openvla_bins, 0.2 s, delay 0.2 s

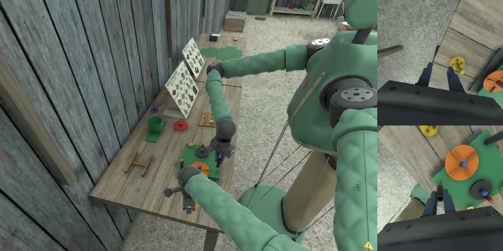R 154 176 1010, -5 78 62, -78 -42 46, 16. L 3 345 857, -1 75 66, 6 -66 75, 36. Base. Camera 944, 2 -75 -66

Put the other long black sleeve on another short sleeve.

127 133 131 132 130 126 0 128 128 128 128 128 128 84 128 128 128
